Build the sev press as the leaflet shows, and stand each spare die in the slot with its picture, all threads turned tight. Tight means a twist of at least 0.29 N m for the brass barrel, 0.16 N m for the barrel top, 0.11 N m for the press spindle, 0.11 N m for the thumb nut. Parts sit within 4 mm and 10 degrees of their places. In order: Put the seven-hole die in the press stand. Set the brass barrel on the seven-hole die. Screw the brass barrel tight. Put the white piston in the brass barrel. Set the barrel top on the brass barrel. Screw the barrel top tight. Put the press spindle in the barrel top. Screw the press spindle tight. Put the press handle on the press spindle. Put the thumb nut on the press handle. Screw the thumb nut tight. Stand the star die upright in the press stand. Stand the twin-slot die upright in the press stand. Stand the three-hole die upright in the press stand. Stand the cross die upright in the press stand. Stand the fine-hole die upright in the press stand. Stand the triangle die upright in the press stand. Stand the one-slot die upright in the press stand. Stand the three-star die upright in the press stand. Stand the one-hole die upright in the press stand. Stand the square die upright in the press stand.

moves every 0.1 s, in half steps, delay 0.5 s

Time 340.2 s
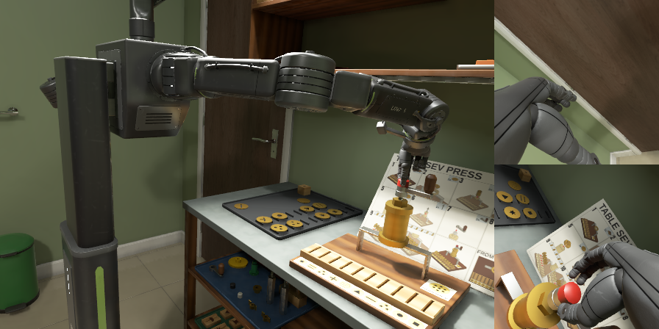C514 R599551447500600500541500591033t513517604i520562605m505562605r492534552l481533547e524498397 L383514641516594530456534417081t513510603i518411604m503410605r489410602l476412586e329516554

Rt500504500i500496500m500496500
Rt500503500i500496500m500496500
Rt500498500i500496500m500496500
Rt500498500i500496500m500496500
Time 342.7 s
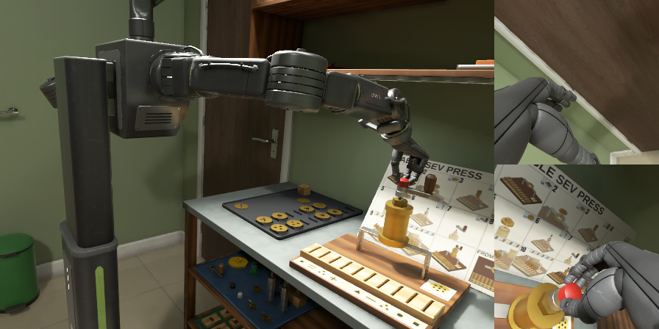C514 R600551447500600500596500527017t513523604i522550605m507555605r492535548l482534544e520498393 L383515641516594530456534417081t513510603i518411604m503410605r489410602l476412586e329516554

Rt500499500m501501500
R498502496500492500500t500499500i500501500m501502500
R496502498500456500500t500498500i500502500m501502500
R496502498500414502500t500495500i500507500m500505500r500500501l500500501
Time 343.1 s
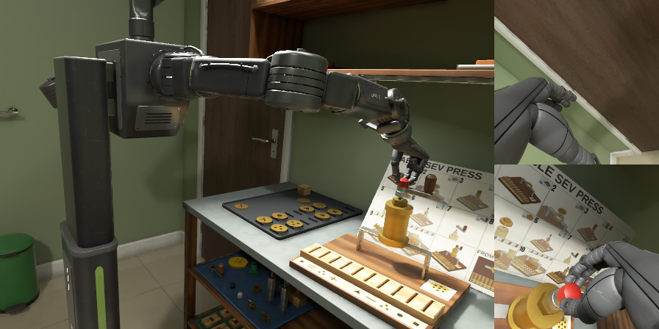C514 R600551447500600500597500526017t513523604i522551605m507555605r492536547l482535543e520498393 L383515641516594530456534417081t513510603i518411604m503410605r489410602l476412586e329516554

R498502496500382502500t500495500i499509499m499506499r500500503l500500502
R500498498502370500500t500498500i498508499m498505499l500499503e527494532 Le500502500
R502496500504362498500i498503500m498501500l500500503
R502496502504356498500r500500502
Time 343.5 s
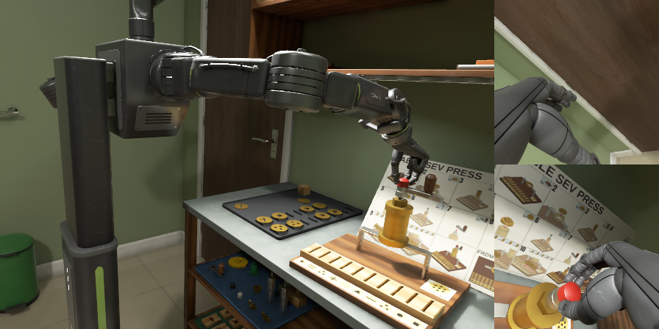C514 R600551447500600500596500529022t513520604i522553605m508557606r492534548l481534544e520498392 L383514641516594530456534417081t513510603i518411604m503410605r489410602l476412586e329516554

R498494504506380497500l501500501
R497496506506424497500r500499504l501499503
hold
hold
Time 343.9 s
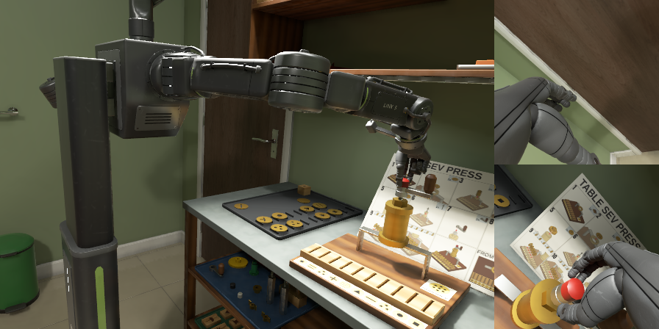C514 R599553446498600498560503580034t513516604i521562605m507563605r492534551l481534546e521498394 L383514641516594530456534417081t513510603i518411604m503410605r489410602l476412586e329517554

Rm500499500
hold
Rt500503500i500497500m500496500
Rt500505500i500495500m500495500
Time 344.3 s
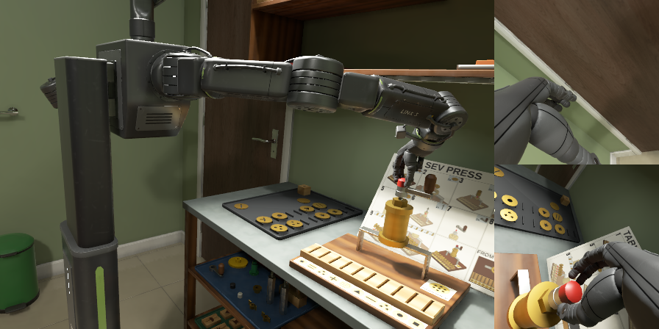C514 R599552447500600500503500600033t513517604i520562605m506562605r492534554l482533549e530498407 L383515641516594530456534417081t513510603i518411604m503410605r489410602l476412586e329517554

Rm500495500
Rt500504500i500495500m500494500
Rt499499500i500495500m500495500
R498498498i500495500m500494500
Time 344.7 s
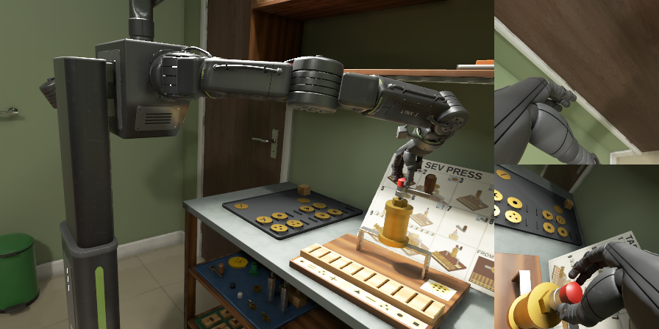C514 R599552447500600500501500600032t513517604i520562605m506561605r492533555l482533550e531498408 L383514641516594530456534417081t513510603i518411604m503410605r489410602l476412586e329517554

Ri500495500m500500499
Ri500495500
Rt500501500i500498500m499498499
Rt501513497i498495498m499492498r500501499l500500499
